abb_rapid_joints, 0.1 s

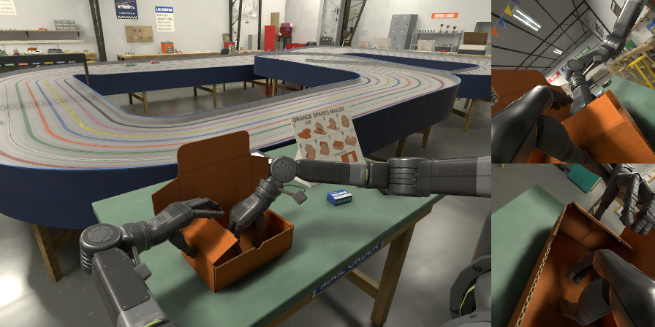R joints 63 25 -67 75 85 -59 -39, 530 -29 18, 1 4 -100, 21 98 4, 35, tips 15 22 124, 24 72 126, 6 72 125, -10 40 66, -22 39 60. L joints 46 13 -9 58 99 -91 -81, 543 87 104, 0 -72 -70, 0 70 -72, 96, tips 16 8 124, 21 -103 125, 4 -107 125, -13 -107 122, -28 -105 102. Torso joints 277. Base. Camera 64 376 534, 69 -59 -42, -65 -76 1
T_ROB_R: MoveAbsJ [62.8,24.5,-66.7,75.4,84.6,-59.3,-39.2], vmax, fine, tool0;
T_ROB_R: g_MoveTo 35.0;
T_ROB_R: Set_thumb [15.3,21.8,124.0];
T_ROB_R: Set_index [23.9,71.6,125.7];
T_ROB_R: Set_middle [6.0,72.0,125.1];
T_ROB_R: Set_ring [-10.1,40.3,66.2];
T_ROB_R: Set_little [-21.6,39.2,59.5];
T_ROB_L: MoveAbsJ [45.8,13.2,-8.9,57.5,98.8,-90.9,-80.7], vmax, fine, tool0;
T_ROB_L: g_MoveTo 96.0;
T_ROB_L: Set_thumb [15.6,8.2,124.2];
T_ROB_L: Set_index [20.8,-103.5,125.0];
T_ROB_L: Set_middle [4.0,-106.5,125.2];
T_ROB_L: Set_ring [-12.6,-106.6,121.5];
T_ROB_L: Set_little [-27.9,-104.5,102.1];
Set_torso [277.2];
Set_base [0.0,0.0,0.0];

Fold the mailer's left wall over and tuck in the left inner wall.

T_ROB_R: MoveAbsJ [61.4,24.5,-66.6,74.7,85.2,-58.0,-41.0], vmax, fine, tool0;
T_ROB_R: g_MoveTo 32.2;
T_ROB_R: Set_thumb [14.6,24.7,124.9];
T_ROB_R: Set_index [23.8,71.2,125.7];
T_ROB_R: Set_middle [6.8,72.1,125.8];
T_ROB_R: Set_ring [-10.1,40.4,66.8];
T_ROB_R: Set_little [-21.5,38.9,59.7];
T_ROB_L: MoveAbsJ [45.8,12.8,-8.9,57.3,98.8,-90.7,-80.9], vmax, fine, tool0;
T_ROB_L: g_MoveTo 84.1;
T_ROB_L: Set_thumb [15.7,5.2,124.8];
T_ROB_L: Set_index [21.0,-105.5,124.3];
T_ROB_L: Set_middle [4.1,-106.7,125.2];
T_ROB_L: Set_ring [-12.6,-106.7,121.5];
T_ROB_L: Set_little [-27.8,-104.2,102.5];
Set_base [0.0,0.1,0.0];
